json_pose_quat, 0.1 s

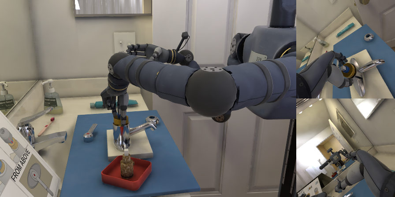R 494 -227 290, 62 78 -5, 75 -58 31, 96, tips 15 -12 123, 21 106 124, 4 106 125, -13 107 122, -28 104 102. L 565 27 115, 0 1 -100, -32 95 1, 57, tips 15 -11 124, 24 -84 125, 6 -82 125, -10 -41 60, -22 -40 55. Base. Camera 493 870 453, -2 -95 -31, -100 3 -1
{"right": {"position": [0.494, -0.227, 0.290], "rotation": [0.199, -0.597, -0.412, -0.659], "gripper": 0.096, "thumb": [0.015, -0.012, 0.123], "index": [0.021, 0.106, 0.124], "middle": [0.004, 0.106, 0.125], "ring": [-0.013, 0.107, 0.122], "little": [-0.028, 0.104, 0.102]}, "left": {"position": [0.565, 0.027, 0.115], "rotation": [0.001, 0.160, -0.987, -0.003], "gripper": 0.057, "thumb": [0.015, -0.011, 0.124], "index": [0.024, -0.084, 0.125], "middle": [0.006, -0.082, 0.125], "ring": [-0.010, -0.041, 0.060], "little": [-0.022, -0.040, 0.055]}, "base": [0.000, 0.000, 0.000]}

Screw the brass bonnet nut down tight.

{"left": {"position": [0.564, 0.026, 0.116], "rotation": [0.002, 0.328, -0.945, -0.002], "index": [0.024, -0.083, 0.125], "middle": [0.007, -0.083, 0.125], "ring": [-0.010, -0.041, 0.065], "little": [-0.021, -0.039, 0.059]}}
